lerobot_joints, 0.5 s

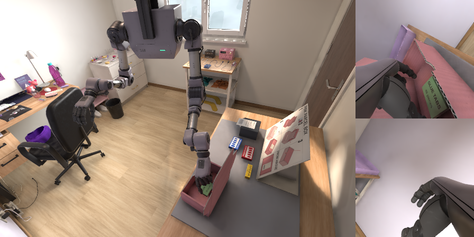R joints -15 13 132 9 -51 5, 459 -291 310, 47 4 -88, 88 8 47, 54, tips 15 12 125, 24 81 125, 5 81 125, -14 81 122, -35 82 110. L joints 11 5 66 -12 -31 -15, 560 373 66, 17 44 -88, -96 27 -5, 61, tips 15 5 124, 25 -99 125, 5 -43 68, -12 -42 60, -27 -39 54. Torso joints 711. Base. Camera 1017 403 865, -74 -24 -63, -24 97 -8
{"right_j1.pos": -15.3, "right_j2.pos": 13.2, "right_j3.pos": 131.9, "right_j4.pos": 8.6, "right_j5.pos": -50.9, "right_j6.pos": 5.3, "right_grip.pos": 56, "right_thumb_x.pos": 15.0, "right_thumb_y.pos": 11.7, "right_thumb_z.pos": 124.8, "right_index_x.pos": 23.6, "right_index_y.pos": 80.8, "right_index_z.pos": 125.4, "right_middle_x.pos": 5.0, "right_middle_y.pos": 81.0, "right_middle_z.pos": 125.4, "right_ring_x.pos": -13.8, "right_ring_y.pos": 81.2, "right_ring_z.pos": 121.6, "right_little_x.pos": -35.3, "right_little_y.pos": 81.8, "right_little_z.pos": 109.5, "left_j1.pos": 10.8, "left_j2.pos": 5.4, "left_j3.pos": 65.5, "left_j4.pos": -12.4, "left_j5.pos": -30.6, "left_j6.pos": -15.5, "left_grip.pos": 64, "left_thumb_x.pos": 14.9, "left_thumb_y.pos": 4.8, "left_thumb_z.pos": 124.2, "left_index_x.pos": 25.3, "left_index_y.pos": -99.0, "left_index_z.pos": 125.4, "left_middle_x.pos": 5.0, "left_middle_y.pos": -43.4, "left_middle_z.pos": 68.5, "left_ring_x.pos": -11.6, "left_ring_y.pos": -41.7, "left_ring_z.pos": 60.1, "left_little_x.pos": -27.5, "left_little_y.pos": -39.2, "left_little_z.pos": 54.3, "t1.pos": 710.5, "forward.pos": 0.0, "left.pos": 0.0, "turn_left.pos": 0.0}

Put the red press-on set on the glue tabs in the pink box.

{"right_j1.pos": -15.3, "right_j2.pos": 13.2, "right_j3.pos": 131.9, "right_j4.pos": 8.6, "right_j5.pos": -50.9, "right_j6.pos": 5.3, "right_grip.pos": 57, "right_thumb_x.pos": 15.1, "right_thumb_y.pos": 11.0, "right_thumb_z.pos": 124.8, "right_index_x.pos": 23.5, "right_index_y.pos": 81.0, "right_index_z.pos": 125.4, "right_middle_x.pos": 5.0, "right_middle_y.pos": 81.1, "right_middle_z.pos": 125.3, "right_ring_x.pos": -13.9, "right_ring_y.pos": 81.4, "right_ring_z.pos": 121.6, "right_little_x.pos": -35.4, "right_little_y.pos": 81.3, "right_little_z.pos": 109.5, "left_j1.pos": 0.3, "left_j2.pos": 7.6, "left_j3.pos": 89.1, "left_j4.pos": -12.5, "left_j5.pos": -43.8, "left_j6.pos": -2.6, "left_grip.pos": 63, "left_thumb_x.pos": 14.3, "left_thumb_y.pos": 4.7, "left_thumb_z.pos": 124.3, "left_index_x.pos": 24.8, "left_index_y.pos": -97.9, "left_index_z.pos": 125.5, "left_middle_x.pos": 5.0, "left_middle_y.pos": -43.4, "left_middle_z.pos": 73.5, "left_ring_x.pos": -11.6, "left_ring_y.pos": -40.6, "left_ring_z.pos": 65.1, "left_little_x.pos": -27.4, "left_little_y.pos": -37.9, "left_little_z.pos": 59.5, "t1.pos": 710.6, "forward.pos": 0.0, "left.pos": -0.1, "turn_left.pos": 0.0}
